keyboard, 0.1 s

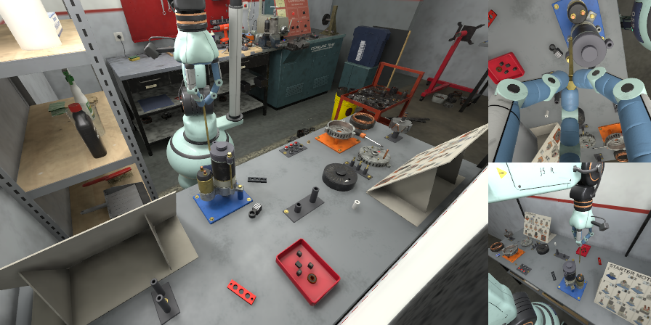R -105 226 511, 0 100 -1, 27 1 96, 6, tips 0 -9 146, 11 6 146, -9 6 146. Base. Camera 658, -1 65 76, 100 1 0

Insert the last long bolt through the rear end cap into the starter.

> f1 w22 q2 x6
